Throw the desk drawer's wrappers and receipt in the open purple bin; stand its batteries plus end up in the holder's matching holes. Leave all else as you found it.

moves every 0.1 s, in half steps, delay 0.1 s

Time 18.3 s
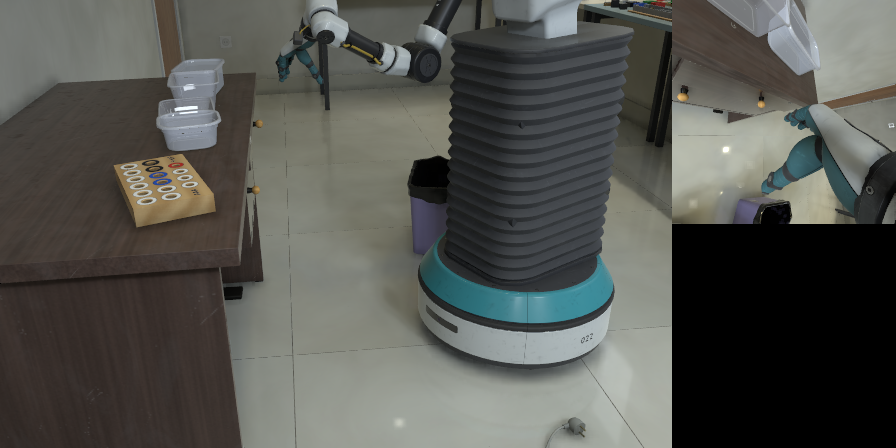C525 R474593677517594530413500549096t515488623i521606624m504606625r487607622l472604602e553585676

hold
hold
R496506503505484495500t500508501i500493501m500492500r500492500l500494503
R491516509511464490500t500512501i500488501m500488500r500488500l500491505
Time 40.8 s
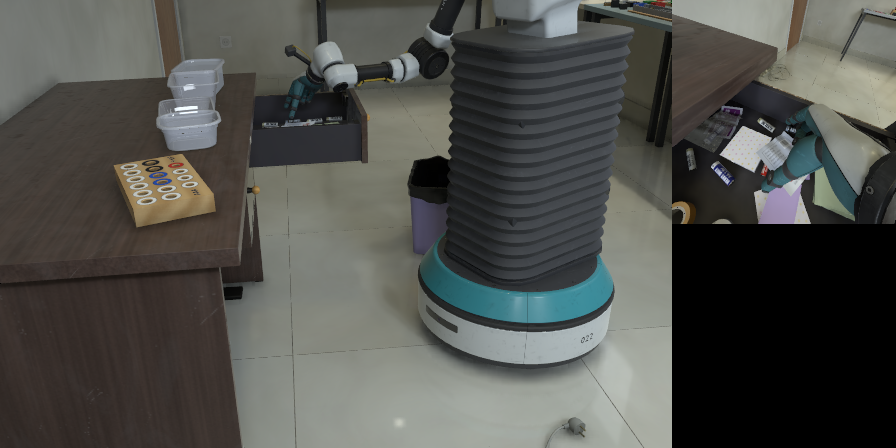C525 R462624715449586496488498599069t515489624i516603625m506544574r490540566l478539559e566591717

R504498499498512510500
hold
hold
hold
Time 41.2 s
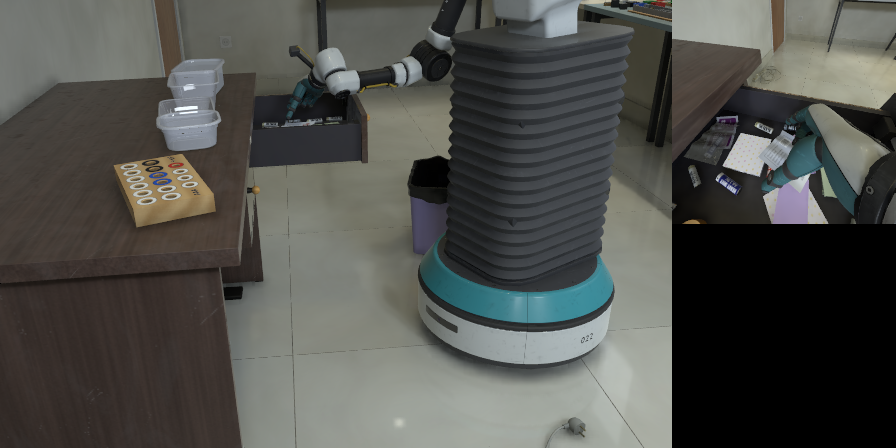C525 R463625715443582498495499600069t515489624i516603625m506544574r490540566l478539559e567592716

hold
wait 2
R475502498
R449510496
R426516493498500502500
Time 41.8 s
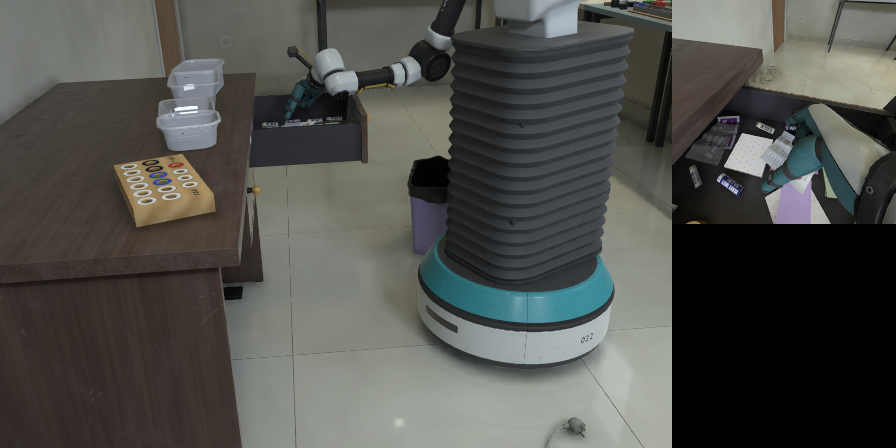C525 R456626714443582498495499600069t515489624i516603625m506544574r490540566l478539559e563591713

R422520494
R424520494
R432518494
R441518495
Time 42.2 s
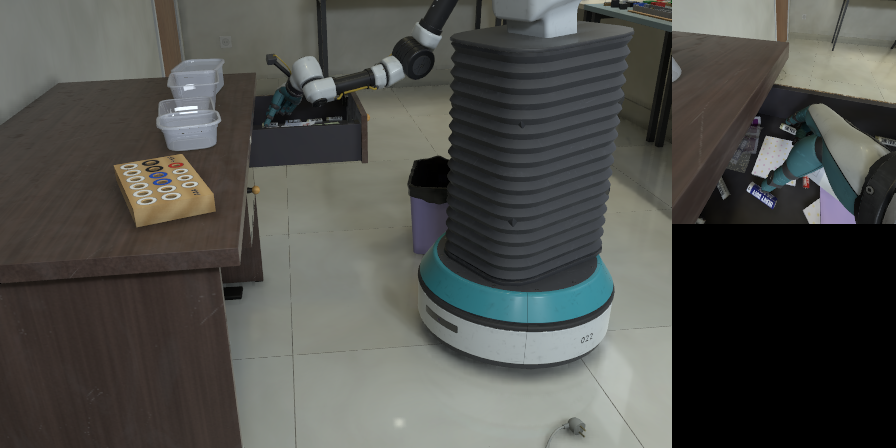C525 R443631713443582498495500600069t515489624i516603625m506544574r490540566l478539559e550586705

R447518496
R457518497
R465514497
R473514498
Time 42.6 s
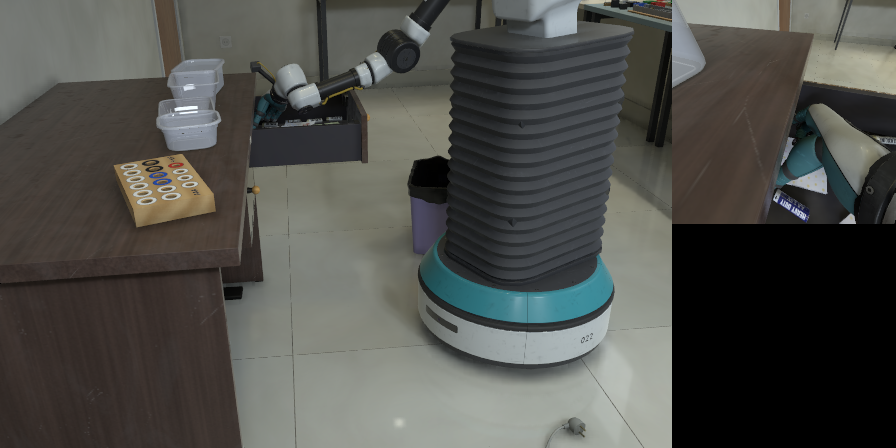C525 R433635713443582498495499600069t515489624i516603625m506544574r490540566l478539559e541580698

R479512497
R488510498
R494504499
hold
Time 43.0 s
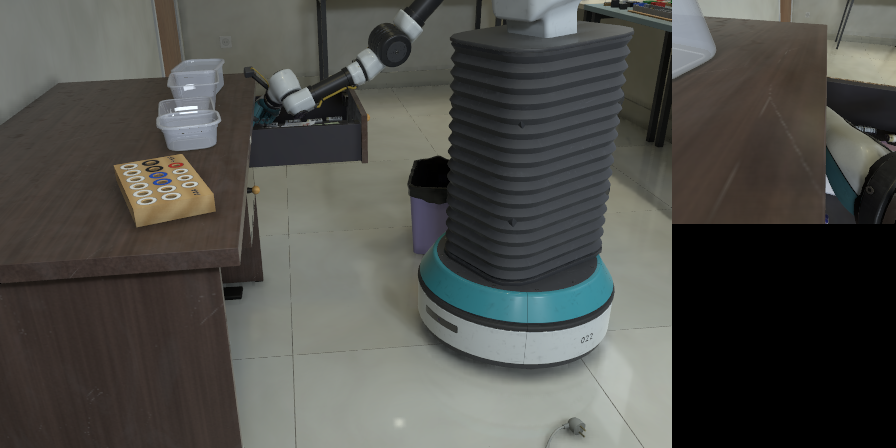C525 R430638712443582498495500600069t515489624i516603625m506544574r490540566l478539559e535575695

hold
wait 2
Rt499506501i499495501
hold
Rt500506501
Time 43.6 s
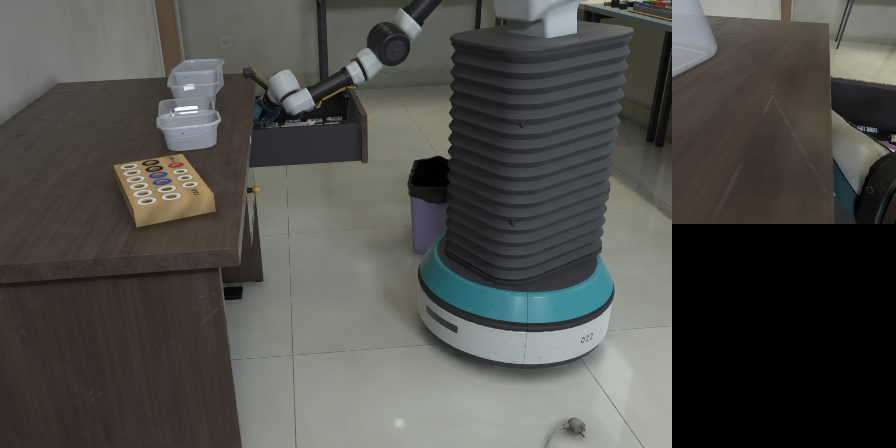C525 R430638712443582498495500600061t515493624i515596627m506544574r490540566l478539559e535575695

hold
hold
hold
Rt500500499
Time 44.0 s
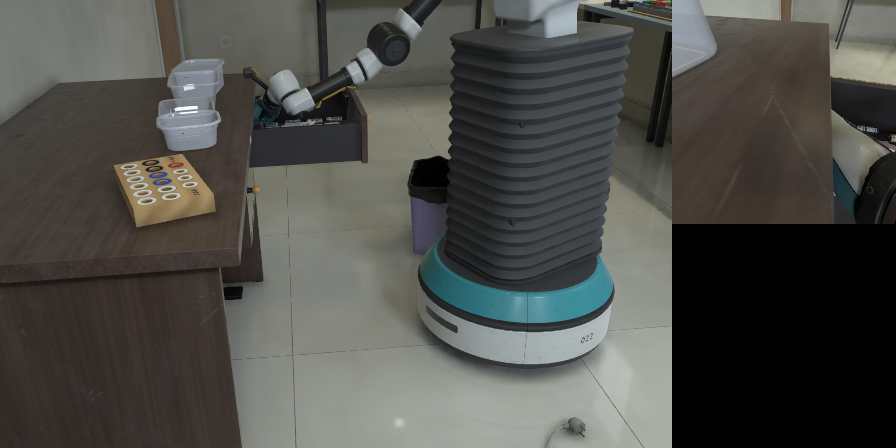C525 R430638712443582498495500600057t515497625i515594627m506544574r490540566l478539559e535575695

Rt500502499
Rt500503500i500508498
Rt500504500
Rt500505500
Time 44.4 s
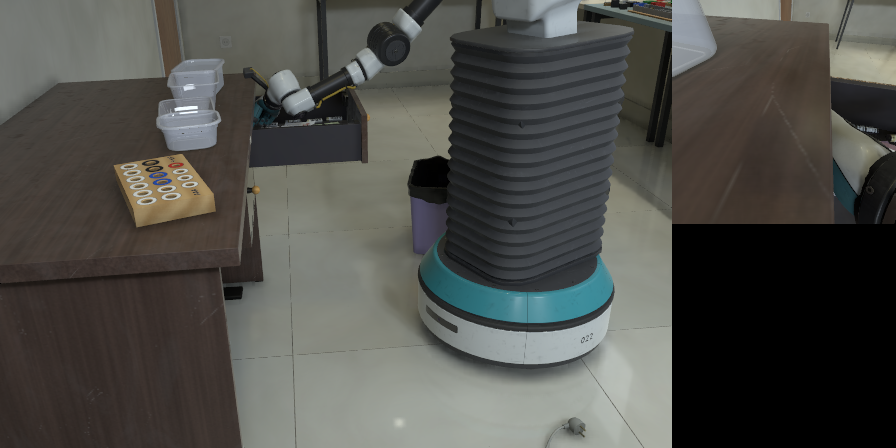C525 R430638712443582498495500600056t515500625i515599626m506544574r490540566l478539559e535575695

hold
Rt499504500
Rt499504500
Rt499504500
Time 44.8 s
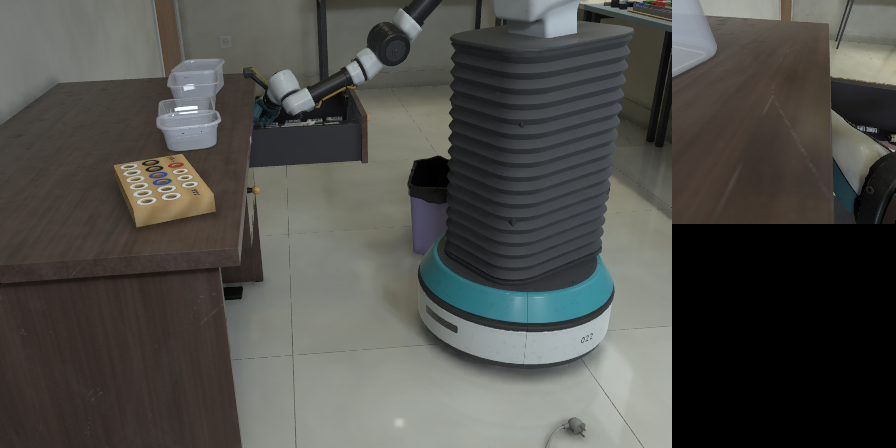C525 R430638712443582498495500600052t515505625i515601625m506544574r490540566l478539559e535575695

Rt500504500
Rt500504500
hold
Rt499503500
